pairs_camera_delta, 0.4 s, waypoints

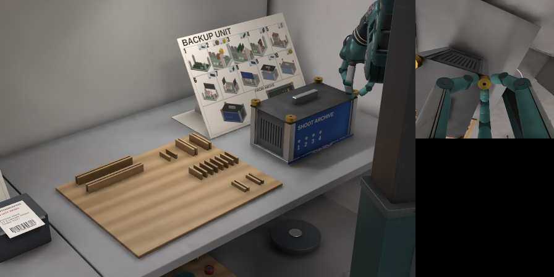R 409 -133 1704, 1 89 46, 46 40 -79, 25, tips 0 -22 152, 18 10 151, -17 10 152. Base. Camera 816, -1 -89 -46

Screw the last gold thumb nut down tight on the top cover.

position x=+1 y=+0 z=+2 rotation rx=-0.3 ry=-47.7 rz=-25.0 grip=+3 thumb thumb_x=+0 thumb_y=-1 thumb_z=+1 index index_x=+2 index_y=+1 index_z=+1 middle middle_x=-1 middle_y=+0 middle_z=+1 | base forward=+0 left=+0 turn_left=+0.0
